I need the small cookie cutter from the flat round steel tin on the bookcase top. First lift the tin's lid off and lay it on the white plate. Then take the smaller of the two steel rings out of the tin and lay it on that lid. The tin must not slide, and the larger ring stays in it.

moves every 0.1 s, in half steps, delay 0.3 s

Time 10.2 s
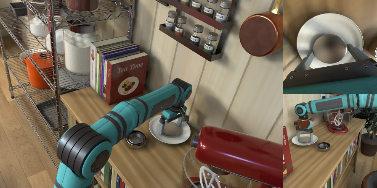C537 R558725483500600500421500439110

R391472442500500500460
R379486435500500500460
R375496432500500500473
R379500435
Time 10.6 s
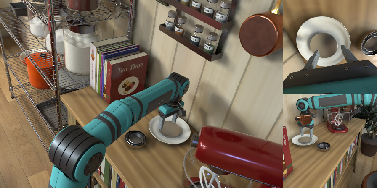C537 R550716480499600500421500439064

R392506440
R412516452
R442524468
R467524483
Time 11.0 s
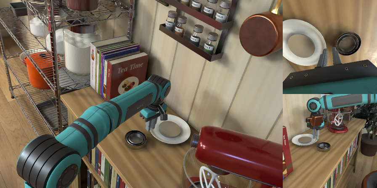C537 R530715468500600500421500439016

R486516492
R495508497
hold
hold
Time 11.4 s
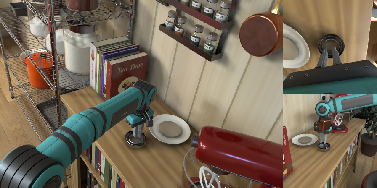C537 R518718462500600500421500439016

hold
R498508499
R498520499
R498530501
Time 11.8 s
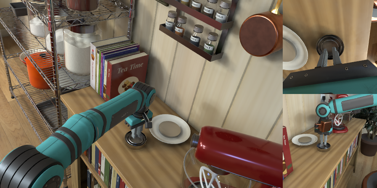C537 R517720462500600500421500439016

R498532499
R498526499
R499518498500500500527
hold
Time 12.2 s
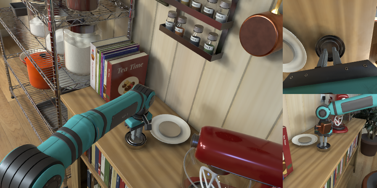C537 R517724462500600500421500439016

R498498499
hold
hold
hold
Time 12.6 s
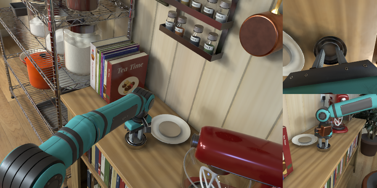C537 R517727462500600500421500439036

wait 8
R499484498
R501468498
R513446506
R531436517
R564448534
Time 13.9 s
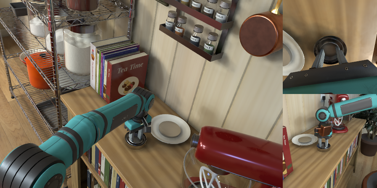C537 R517726462499600500421500439037

R591468547
R609486556
R614494561
R615498560
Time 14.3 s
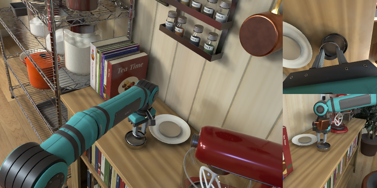C537 R522717465500600500421500439037

R609504556
R595512548
R574518540
R549520526
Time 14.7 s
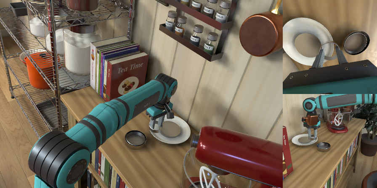C537 R541715475499600500421499439037

R527520514
R509512505
hold
hold
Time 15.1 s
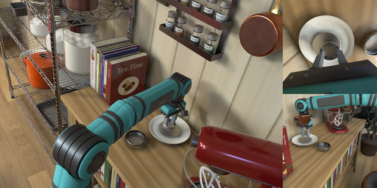C537 R556719483499600500421499439037

hold
hold
hold
hold
hold
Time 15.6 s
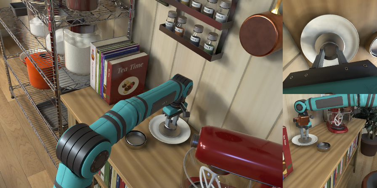C537 R557720484499600500421500439037

hold
hold
hold
R499504498
R499510498
R499514498
R498512499
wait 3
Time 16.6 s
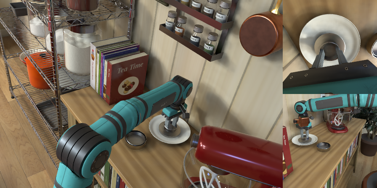C537 R558723483499600500421500439037

R497496497500500500490
hold
hold
R498498499
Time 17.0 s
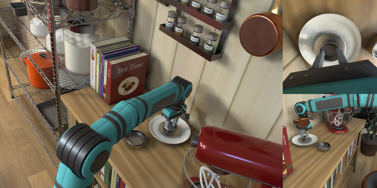C537 R558723484500600500421500439035

R498490499
R498478499
R495452497
R488424491
R471410476501500498540
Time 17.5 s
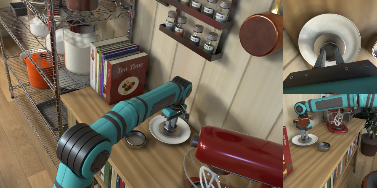C537 R557723484499600500421499439027

R447410459501500498540
R431428447500500500540
R428444445500500500540
R442462455500500500533
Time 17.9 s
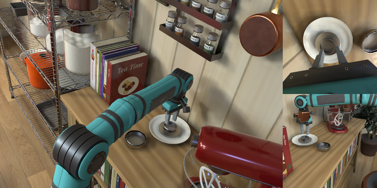C537 R555711482500600500421500439048

R457476466
R475486479
R486492490
R495496497
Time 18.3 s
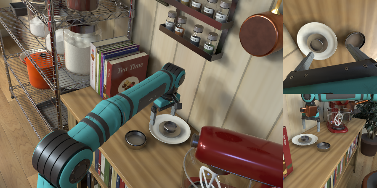C537 R544702473500600500421500439110

hold
hold
hold
hold
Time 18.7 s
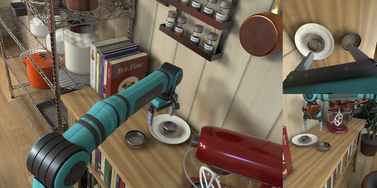C537 R542701471500600500421500439110

hold
hold
hold
hold
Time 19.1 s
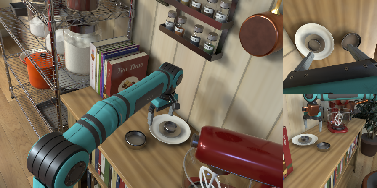C537 R542701471500600500421500439110

hold
hold
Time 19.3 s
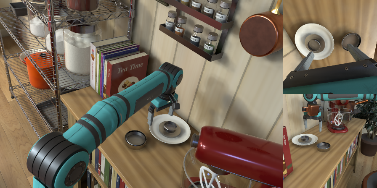C537 R542701471500600500421500439110

hold
hold
hold
hold
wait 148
done
